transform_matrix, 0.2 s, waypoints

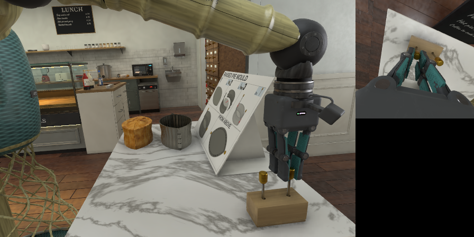R 877 -689 100, -1 0 -100, -99 10 1, 14. Camera 585 -1006 316, 22 94 -26, 97 -24 -6
matrix: -0.104 -0.995 -0.010 0.877 -0.995 0.104 -0.002 -0.689 0.003 0.010 -1.000 0.100; gripper: 0.014

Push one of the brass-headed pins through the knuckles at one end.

matrix: -0.104 -0.995 -0.012 0.871 -0.995 0.104 -0.002 -0.674 0.004 0.012 -1.000 0.162; gripper: 0.000
